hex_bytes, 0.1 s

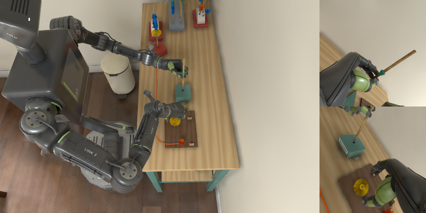R -2 978 488, 0 100 0, 86 0 51, 68, tips 15 5 124, 24 88 126, 6 89 125, -10 40 66, -21 39 60. L 45 889 663, 43 0 -90, -90 -1 -43, 4, tips 15 -37 124, 24 -56 126, 6 -55 125, -10 -42 56, -22 -42 51. Base. Camera 1056, -7 87 48, 100 8 0

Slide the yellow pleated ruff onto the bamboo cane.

80080080080080080049F8008008008008008008008008008008008008008008007E87FE7FC800800800FE5800800800800800800800800800800800800800800800800800800
